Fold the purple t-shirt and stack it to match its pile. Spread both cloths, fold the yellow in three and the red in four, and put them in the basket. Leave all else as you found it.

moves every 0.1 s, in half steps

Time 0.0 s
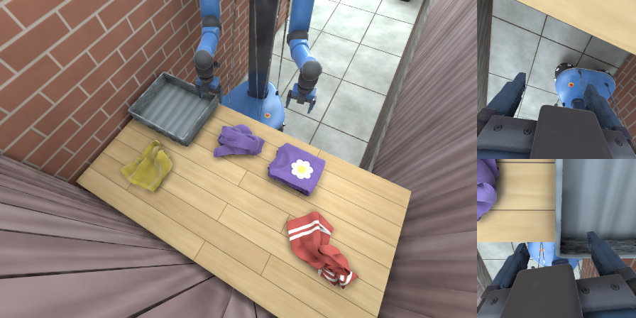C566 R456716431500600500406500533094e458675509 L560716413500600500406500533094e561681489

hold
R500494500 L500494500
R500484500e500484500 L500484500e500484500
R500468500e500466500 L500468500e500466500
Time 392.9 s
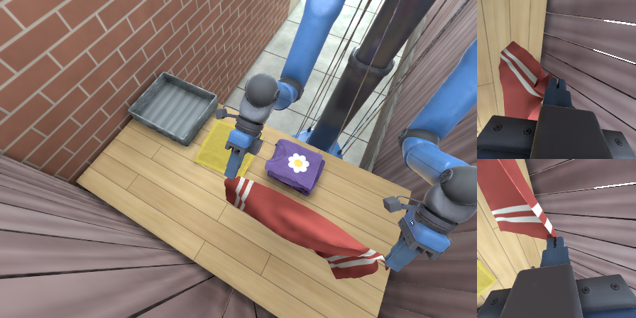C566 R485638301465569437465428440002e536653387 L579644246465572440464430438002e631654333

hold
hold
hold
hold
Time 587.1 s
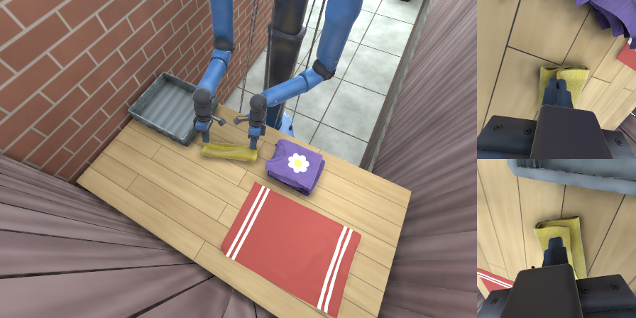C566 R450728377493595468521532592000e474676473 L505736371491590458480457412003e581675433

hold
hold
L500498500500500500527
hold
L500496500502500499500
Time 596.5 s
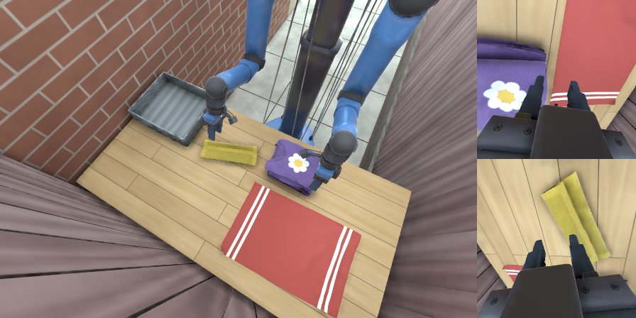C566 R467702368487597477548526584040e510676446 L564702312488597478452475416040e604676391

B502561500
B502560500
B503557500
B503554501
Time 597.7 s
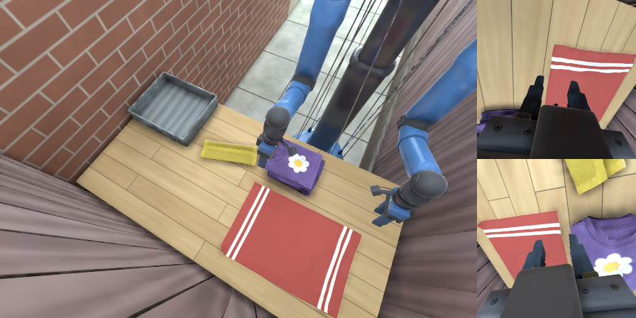C566 R515701338487597478548526584040e557676416 L611702282487597478452475416040e651675361

hold
hold
hold
hold
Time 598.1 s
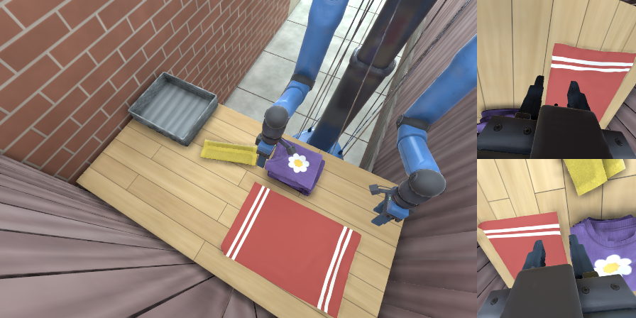C566 R514702338487597477548526584040e557676416 L610701283488597478452475416040e650676361

hold
hold
hold
hold
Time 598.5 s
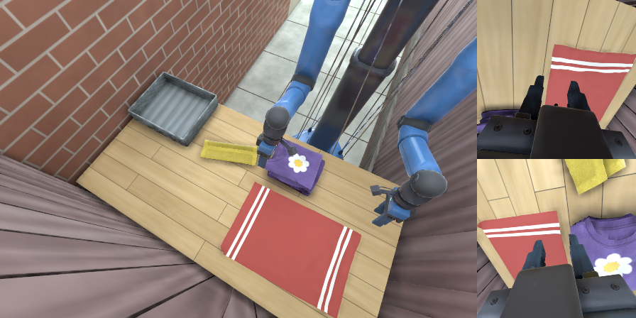C566 R514701338487597478548526584040e557676416 L611702282488597478452475416040e651676361

R489532476509500495500 L493530483509500495500
R481562451519500490500 L489562463516500491500
R477572440523500488500 L487574450519500490500
R479572443521500489500 L489574454519500490500
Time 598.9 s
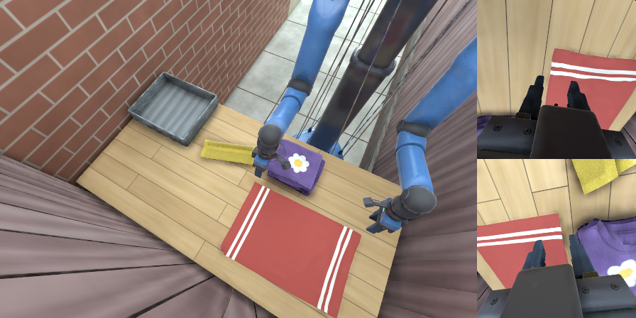C566 R511710332492599487549516586040e551673405 L609710277492599485451483415040e646674353

R486574466514500492500 L494572472514500492500
R496574493506500494500 L499572494509500495500
R504572507503500496500 L502572504505500497500
R504568507502500499500 L504566503505500497500
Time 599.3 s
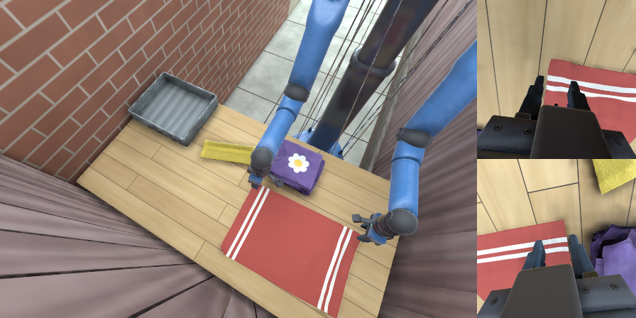C566 R509729325499600497550503586040e548671398 L608729272498600497450496413040e643672346

R503542501502500499500 L502542499
R501514497
hold
hold
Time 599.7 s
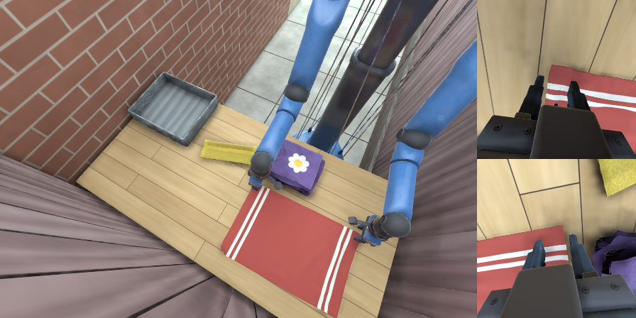C566 R509735325499600498550502587040e547670397 L608735272499600498450498413040e643671345

hold
hold
R499498503 L501498502
L501498502
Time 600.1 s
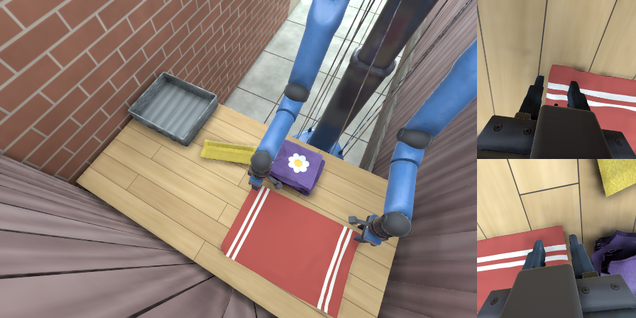C566 R509734326499600498550503587040e547670398 L608734272499600498450497413040e643671345

hold
hold
hold
R501510502 L500512500
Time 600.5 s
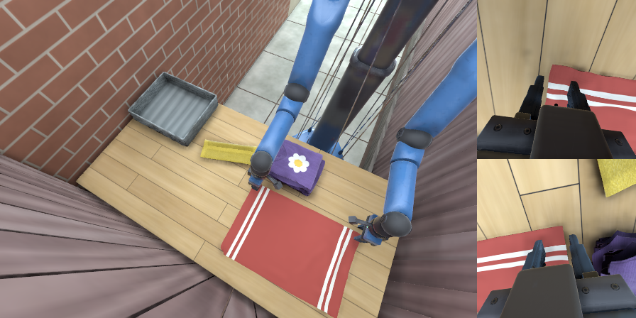C566 R509735326499600498550503587040e547670398 L608734272499600498450497413040e643671345

R501524502 L500524500
R500530500 L500528500
R499526498 L499526498
R500516500 L499516498
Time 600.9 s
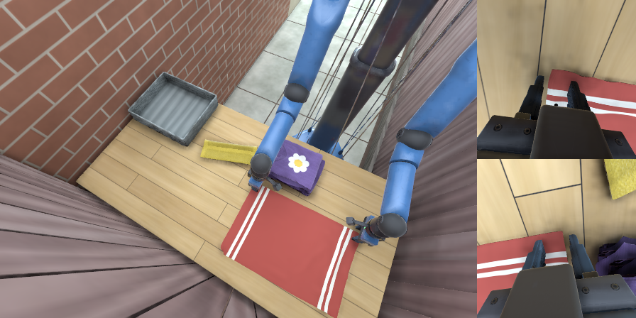C566 R509740326499600498550502587040e547670397 L608740272499600498450498413040e643671345

hold
hold
hold
R500500500 L501502502
